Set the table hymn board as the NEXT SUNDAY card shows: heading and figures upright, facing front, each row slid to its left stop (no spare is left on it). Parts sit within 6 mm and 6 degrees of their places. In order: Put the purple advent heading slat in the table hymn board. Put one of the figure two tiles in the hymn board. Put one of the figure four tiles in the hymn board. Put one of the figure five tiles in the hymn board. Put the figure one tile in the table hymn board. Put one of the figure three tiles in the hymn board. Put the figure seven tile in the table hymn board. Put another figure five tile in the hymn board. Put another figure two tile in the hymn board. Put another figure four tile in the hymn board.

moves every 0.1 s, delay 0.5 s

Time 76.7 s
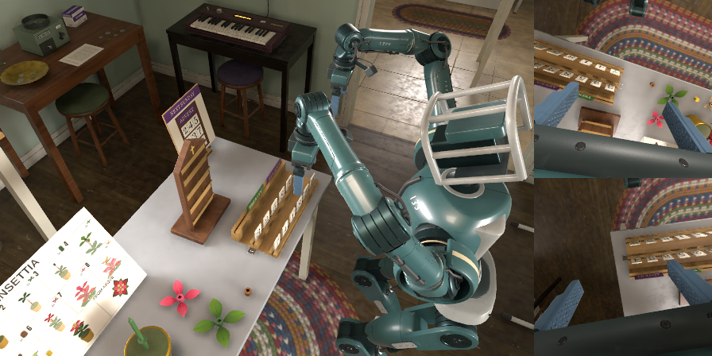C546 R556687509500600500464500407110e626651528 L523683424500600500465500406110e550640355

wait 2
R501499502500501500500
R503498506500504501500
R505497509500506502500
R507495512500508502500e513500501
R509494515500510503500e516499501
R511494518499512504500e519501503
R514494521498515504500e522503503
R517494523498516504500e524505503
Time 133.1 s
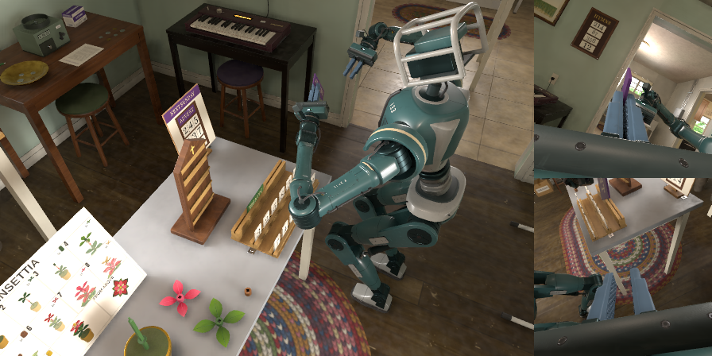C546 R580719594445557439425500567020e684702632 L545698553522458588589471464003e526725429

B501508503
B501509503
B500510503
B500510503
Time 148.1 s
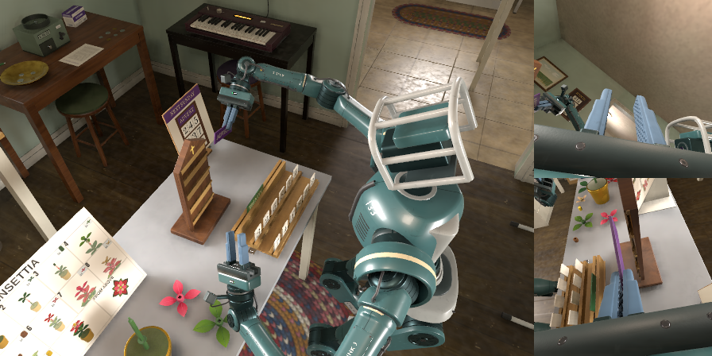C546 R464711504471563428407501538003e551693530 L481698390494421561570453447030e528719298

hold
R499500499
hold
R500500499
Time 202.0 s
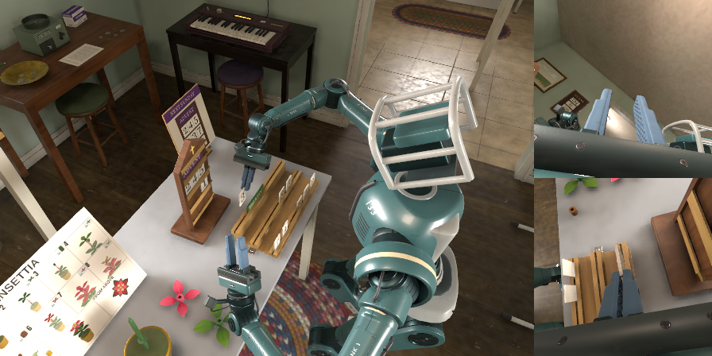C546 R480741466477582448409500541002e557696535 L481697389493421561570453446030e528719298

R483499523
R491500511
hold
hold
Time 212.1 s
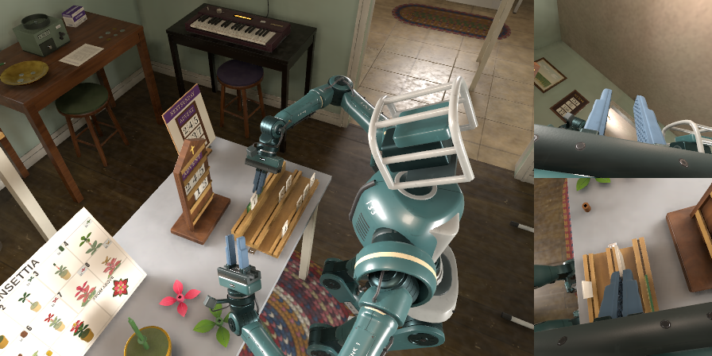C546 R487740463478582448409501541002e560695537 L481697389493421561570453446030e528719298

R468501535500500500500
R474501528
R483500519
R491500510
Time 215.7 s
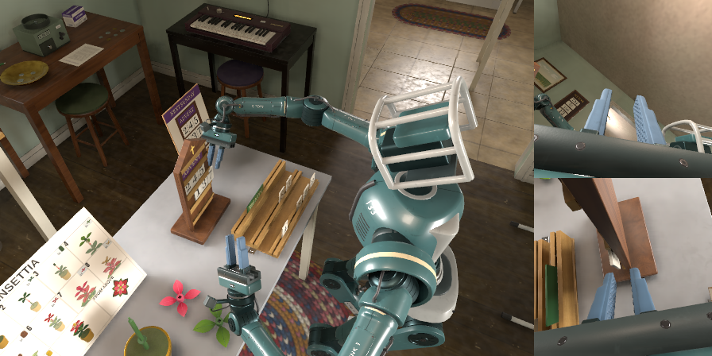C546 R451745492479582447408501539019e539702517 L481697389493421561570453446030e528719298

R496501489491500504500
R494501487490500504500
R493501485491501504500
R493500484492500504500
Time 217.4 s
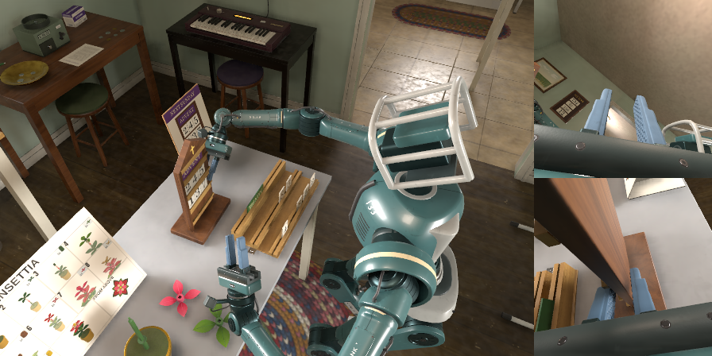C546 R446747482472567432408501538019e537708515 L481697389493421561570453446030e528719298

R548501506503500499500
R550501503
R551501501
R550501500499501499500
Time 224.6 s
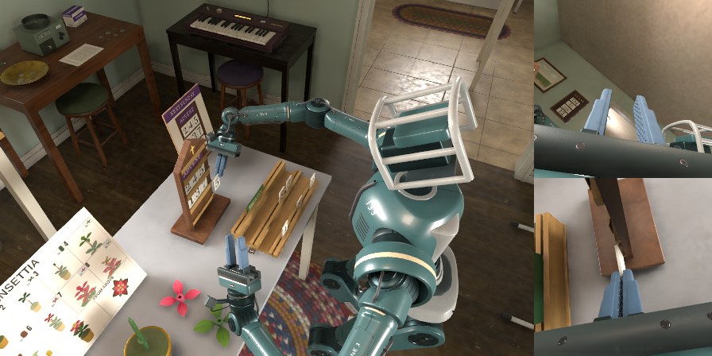C546 R455757493479582447408501539002e542707522 L481697389493421561570453446030e528719298

R497500492
R498500495
hold
R500500499500499500517
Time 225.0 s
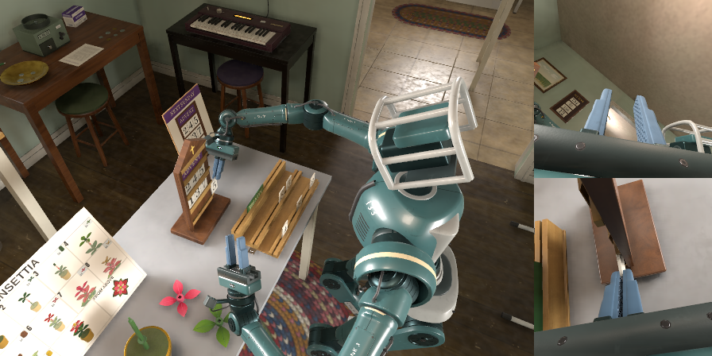C546 R453757489479582447408501539002e540707519 L481697389493421561570453446030e528719298

hold
hold
hold
R500501501
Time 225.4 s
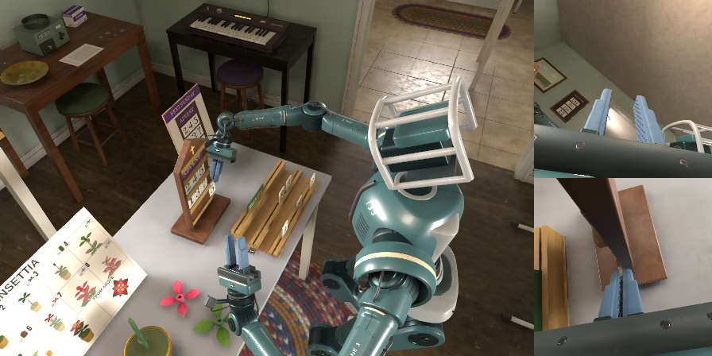C546 R452757487478582447408501539002e539707518 L481697389493421561570453446030e528719298

R501504506
R502507511
R501509513
R499510510
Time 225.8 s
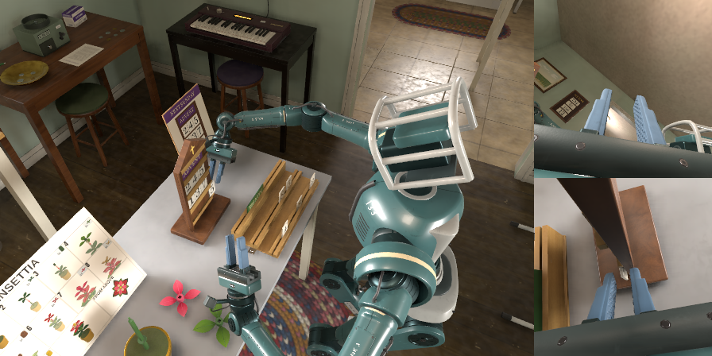C546 R452757487479582447408500538019e539707518 L481697389493421561570453446030e528719298

R497509505
R497507502
R497504497499501500500
R497502494497501501500
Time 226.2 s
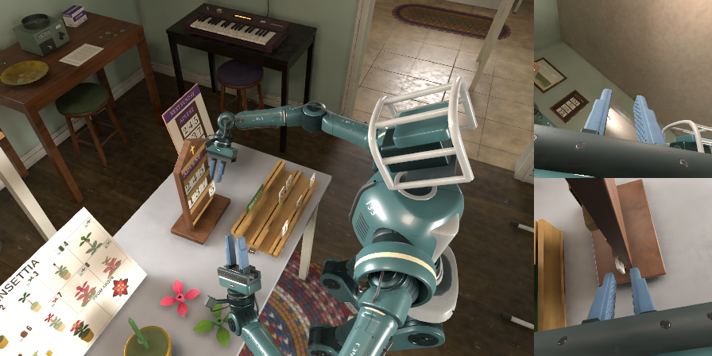C546 R452760491479582447408501538019e539708518 L481697389493421561570453446030e528719298

R496501492495500502500
R496501491493500503500
R495501488491500504500
R495501487490500504500
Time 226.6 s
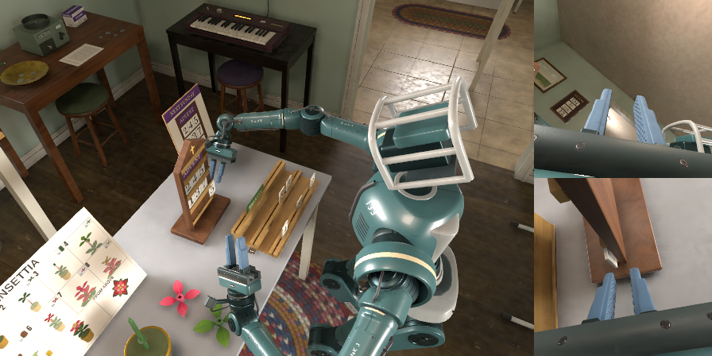C546 R451763492479582447408501539019e538710516 L481697389493421561570453446030e528719298

R494501487491500504500
R494501488492500504500
R495500490494500503500
R497500492
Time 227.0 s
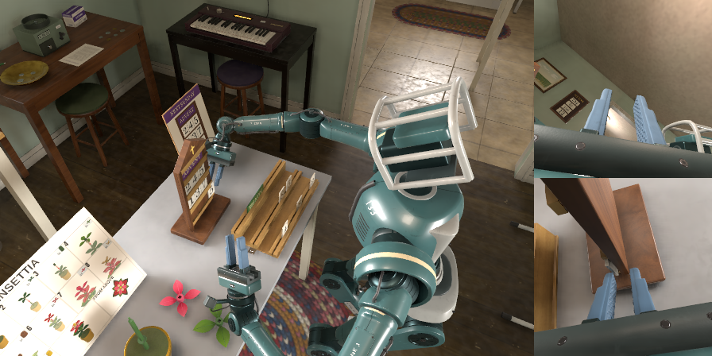C546 R449763488476576440408501539019e538712515 L481697389493421561570453446030e528719298

R498500496
hold
R500500500
hold
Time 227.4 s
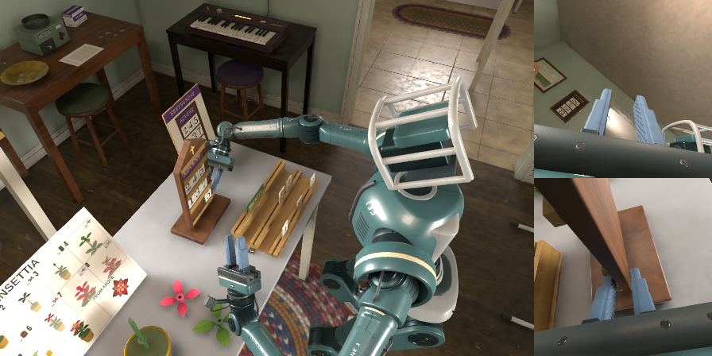C546 R447764482472565430408501538019e537717513 L481697389493421561570453446030e528719298

hold
R503500507503500498500
R506499514507500497500
R510497523512500495500
R515496528514500494500
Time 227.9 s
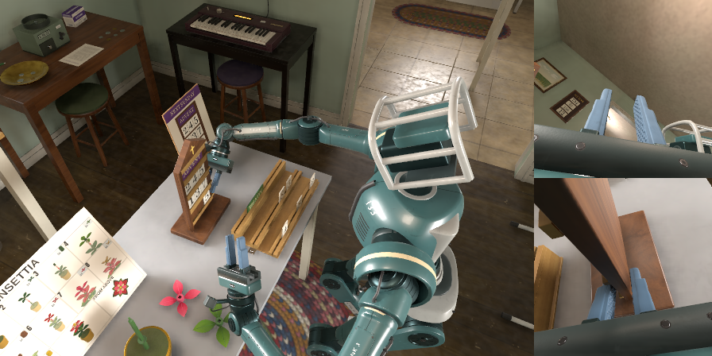C546 R446764481471565430408501538019e537718512 L481697389493421561570453446030e528719298

R526492526511500496500
R537490520506500498500
R545489516e542486543
R549489513501500499500
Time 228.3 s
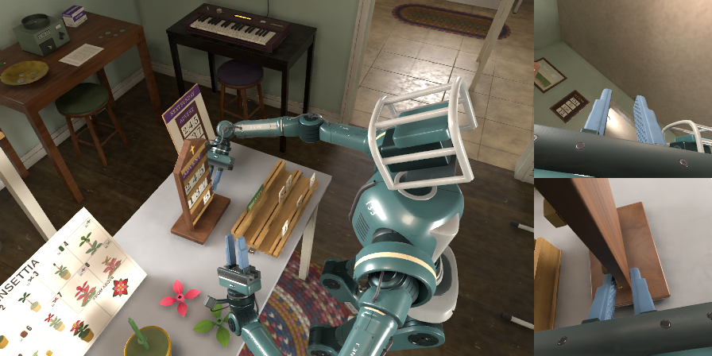C546 R448763485474571435408501538019e537716514 L481697389493421561570453446030e528719298

R552490510
R552491508500500500500
R553491507
R553491506500500499500
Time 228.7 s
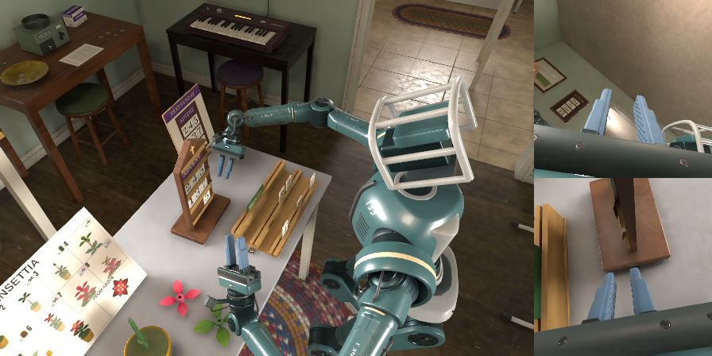C546 R461760496477581446408500539019e547710527 L481697390493421561570453446030e528719298

R553491506
R553491506500500499500
R553492506
R554493506500501499500
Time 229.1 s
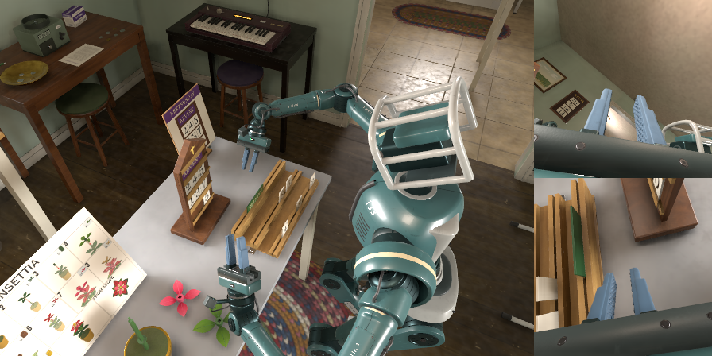C546 R487755501477582447408499540019e574705544 L481697389493421561570453446030e528719298

R553496506
R554500506500501500500
R552508506
R548515505499501499500e550501486
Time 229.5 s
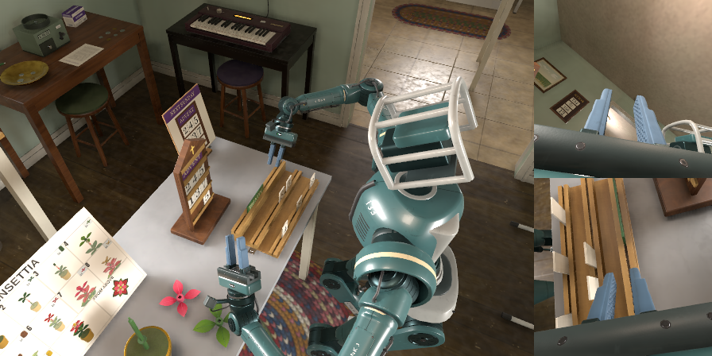C546 R511752504477582448409500540019e597704549 L481697389493421561570453446030e528719298

R535520504e534502488 Le501502500
R518523502e516501494
R505517501 Le499496500
R501508501
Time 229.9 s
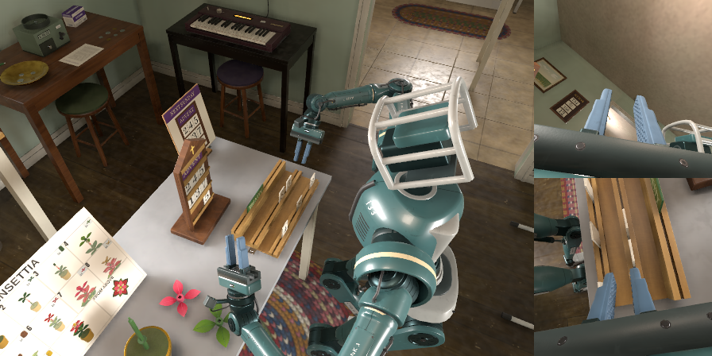C546 R534752506475582449409499542019e623703546 L481697389493421561570453446030e528719298

hold
hold
hold
hold
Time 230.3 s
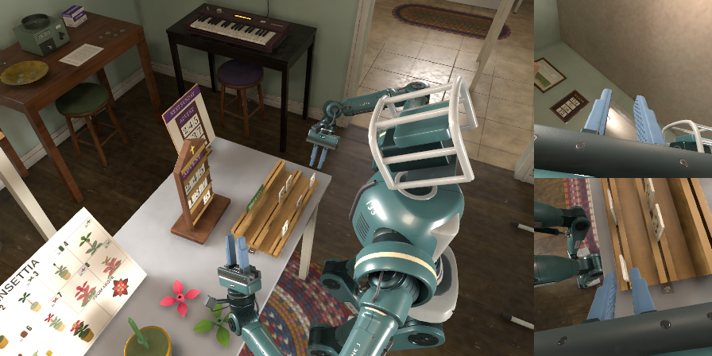C546 R544760507476582448410501543019e632704543 L481698390493421561570453446030e528719298

R500506500
R500512500
R500516500500501500500
R500516499
R500512499
R500507500
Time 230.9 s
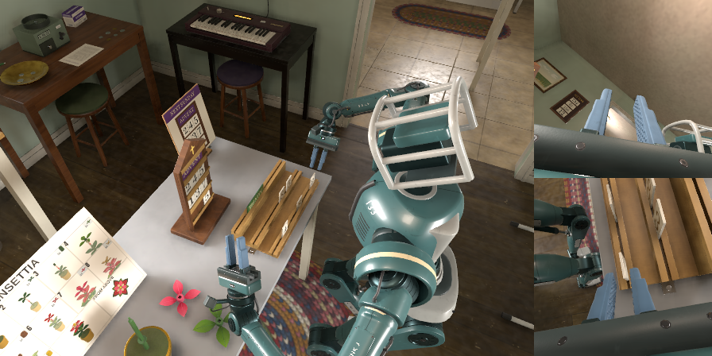C546 R544761507476582448410501543019e632704543 L481697389493421561570453446030e528719298

R500504501
hold
R500500500
R500499500500500500480
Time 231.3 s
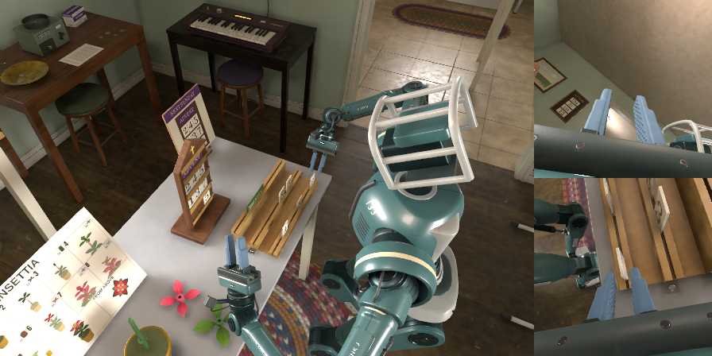C546 R544768507476582448410501544019e630704543 L481697389493421561570453446030e528719298

hold
R500500500
hold
hold
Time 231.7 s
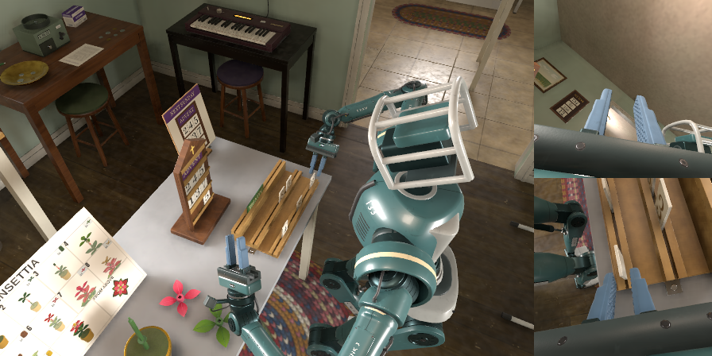C546 R544769507475582448410501544019e630704543 L481697389493421561570453446030e528719298

hold
R500499500
R500490500
R500479500
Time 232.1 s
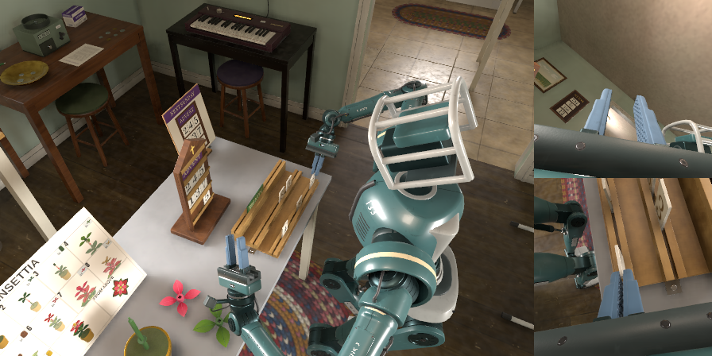C546 R544769507475582448410501544003e630703543 L481697389493421561570453446030e528719298

R500466499
R498456499
R489455498
R478461497499499500500
R464475496
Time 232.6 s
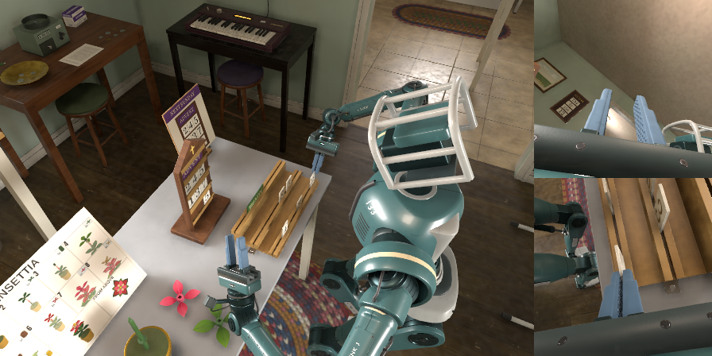C546 R544764507475582448410501544002e631703543 L481697389493421561570453446030e528719298

R454487494499499501500
R450495493499498501500
R449497494499499501500
R449500494499499501500e450496502 Le500500500
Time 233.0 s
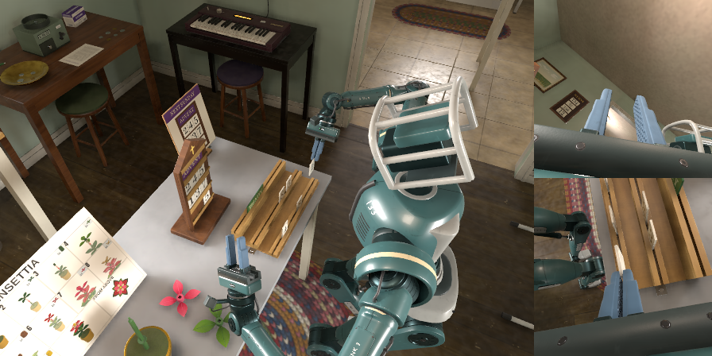C546 R539746507476582448410501543002e628703544 L481697389493421561570453446030e528719298

R450503493e450494498
R450506493
R451510493501500501500
R451512493501499501500
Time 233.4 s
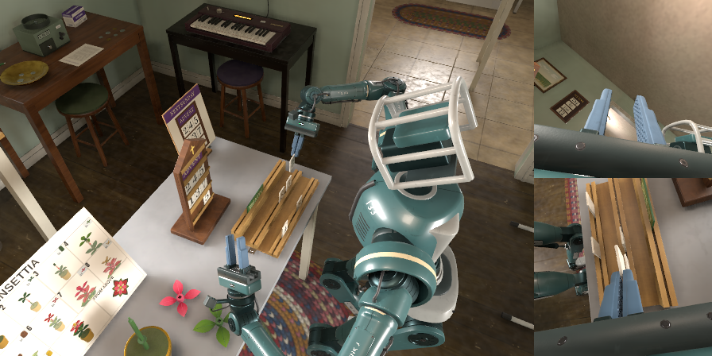C546 R518742504477581446409501541002e605703549 L481697389493421561570453446030e528719298

R452514493
R452516493501500500500
R452516493501500500500
R454517493501500500500
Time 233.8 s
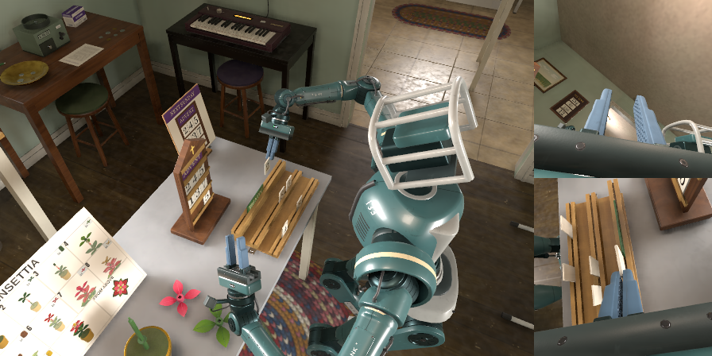C546 R499744501477581446408501540002e588702548 L481697389493421561570453446030e528719298

R456517493501500500500
R465514495501500500500
R476510497
R488505499
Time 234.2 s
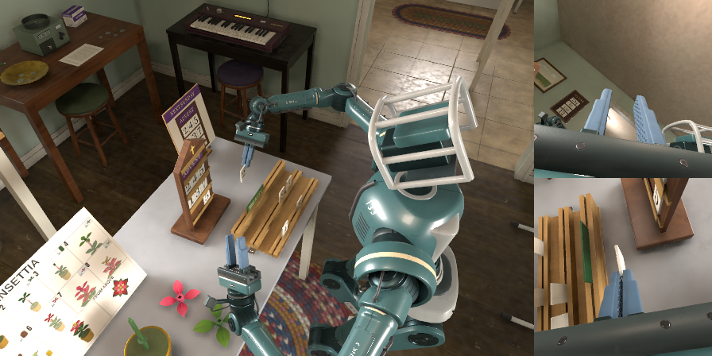C546 R477750497478581446408501539002e567704541 L481697390493421561570453446030e528719298

R496502500
R500500501501500500500
R500500501
hold
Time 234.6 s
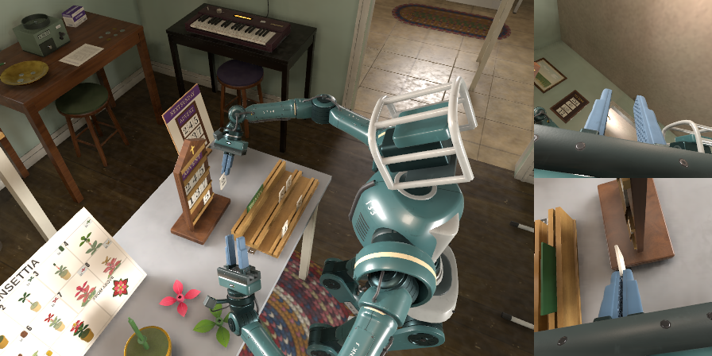C546 R459756494479582446408502538002e546708526 L481697389493421561570453446030e528719298

hold
R497500500
R493500500
R492500499
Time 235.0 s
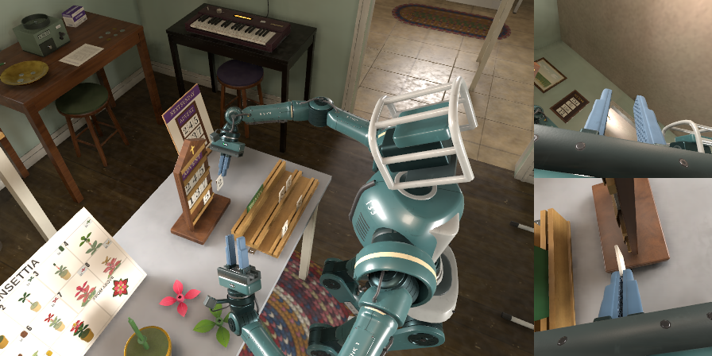C546 R458757494479582447408501538002e545708525 L481697389493421561570453446030e528719298

R494501497
R495501495
R495500493
R495500492
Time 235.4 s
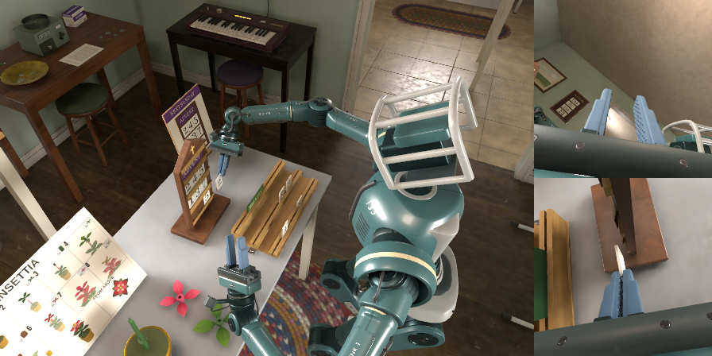C546 R457757494479582447408501538002e545708525 L481697389493421561570453446030e528719298

R495500491
R496501491
R496501491
R497500493
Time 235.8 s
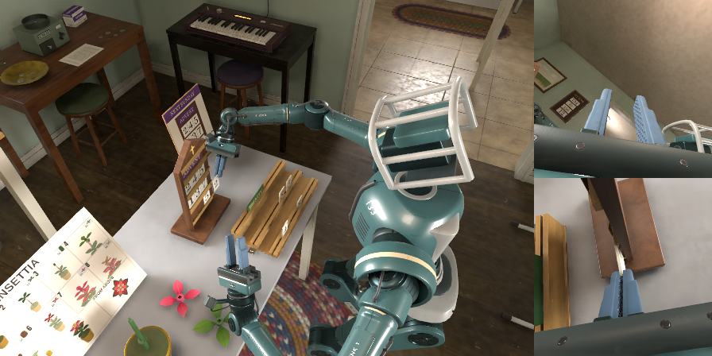C546 R454757492479582447408501538002e541708521 L481697389493421561570453446030e528719298

R498500495
hold
R500500499500500500517
hold
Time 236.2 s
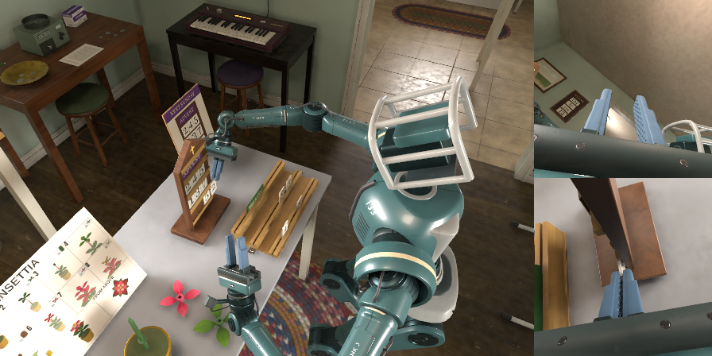C546 R452757488479582447408501538002e539708518 L481697389493421561570453446030e528719298

hold
hold
R500500501
R501504506
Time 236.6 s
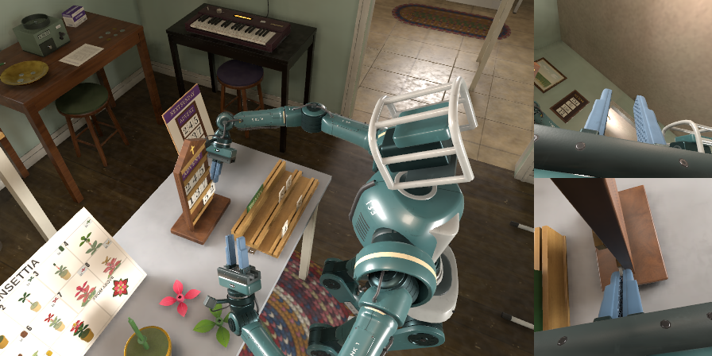C546 R452757487479582447408501539009e539708518 L481697389493421561570453446030e528719298

R502508511
R501509512
R499509510
R498509506
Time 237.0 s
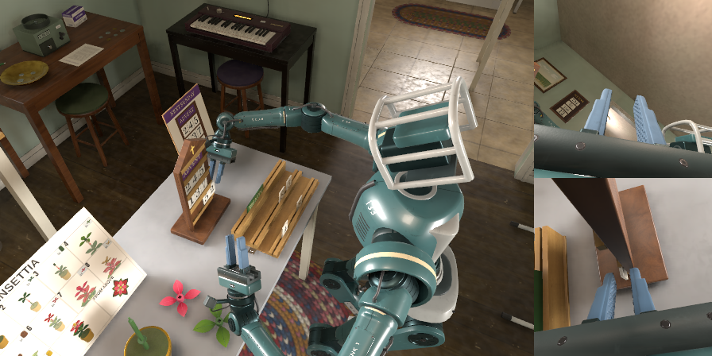C546 R452757487479582447408501539019e539708518 L481697389493421561570453446030e528719298

R497507501
R497504497499500501500
R497502493497500501500
R496501492495500502500
